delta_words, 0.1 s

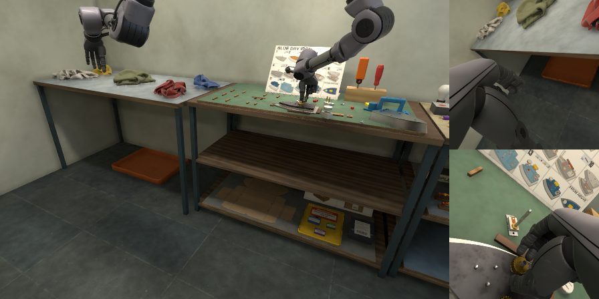R 390 307 1221, 1 100 0, 48 0 88, 30, tips 15 24 125, 22 69 125, 5 69 125, -11 40 66, -27 38 59. L -545 156 1167, 0 100 0, 47 0 -88, 96, tips 15 12 123, 26 -105 124, 5 -106 125, -16 -106 122, -40 -102 103. Base. Camera 1141, 0 43 90, 100 -1 0

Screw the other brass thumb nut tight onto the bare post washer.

R right 1 ccw 27 tipleft 1 open 1t500500500i500500500m500500500r500500500l500500500 L right 0 tipaway 0
